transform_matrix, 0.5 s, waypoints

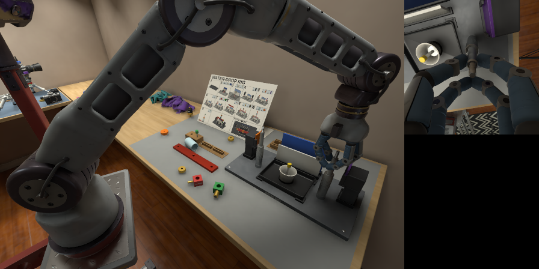R 962 -157 935, 1 0 -100, 18 -98 0, 8, tips 18 -11 146, 18 14 146, -18 4 146, -18 -5 145. Base. Camera 489 -401 1291, 30 80 -52, 92 -38 -6
matrix: 0.984 0.180 0.015 0.962 0.180 -0.984 0.002 -0.157 0.015 0.000 -1.000 0.935; gripper: 0.008; thumb: 0.018 -0.011 0.146; index: 0.018 0.014 0.146; middle: -0.018 0.004 0.146; ring: -0.018 -0.005 0.145
base: 0.000 0.000 0.000

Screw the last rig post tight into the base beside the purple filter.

matrix: 0.513 -0.858 0.008 0.971 -0.858 -0.513 0.005 -0.139 0.000 -0.009 -1.000 0.936; gripper: 0.000; thumb: 0.018 0.010 0.135; index: 0.018 -0.017 0.130; middle: -0.018 -0.023 0.128; ring: -0.018 0.021 0.129
